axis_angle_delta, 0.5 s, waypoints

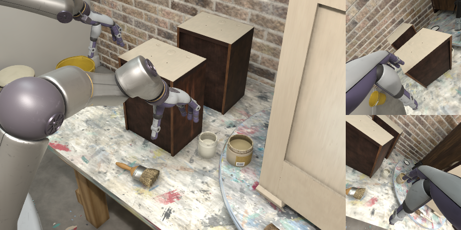R 541 0 390, 0 0 -100, 95 30 0, 106, tips 16 -12 136, 28 115 137, 5 116 138, -18 116 134. L 504 431 429, 0 0 -100, -95 -30 0, 106, tips 17 12 136, 28 -115 137, 5 -116 138, -18 -116 134. Camera 193 -695 1048, 35 70 -63, 89 -45 0

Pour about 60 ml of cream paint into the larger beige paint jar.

right position: -1.5 -1.4 3.2
left position: 3.2 -2.8 -0.2; rotation: 0.56 -0.11 -0.82 3.2; gripper: 9.8; thumb: -0.1 -0.5 0.1; index: 0.0 0.6 0.1; middle: 0.0 0.5 0.0; ring: 0.0 0.5 0.0
